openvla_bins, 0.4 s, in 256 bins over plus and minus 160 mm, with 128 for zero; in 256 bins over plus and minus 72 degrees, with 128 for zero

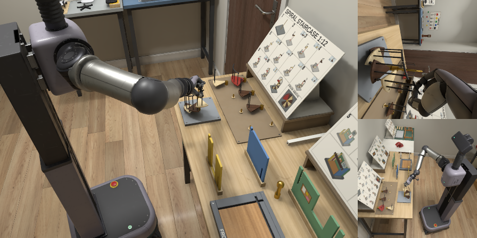R 98 -106 1165, 71 41 58, -1 -81 59, 0, tips 15 31 90, 17 42 91, 5 38 54, -8 36 48. Base. Camera 856, -5 -74 -67

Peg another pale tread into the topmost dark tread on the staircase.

128 130 128 130 128 126 0 128 128 128 128 128 128 128 128 128 128 128 128 128 128 128
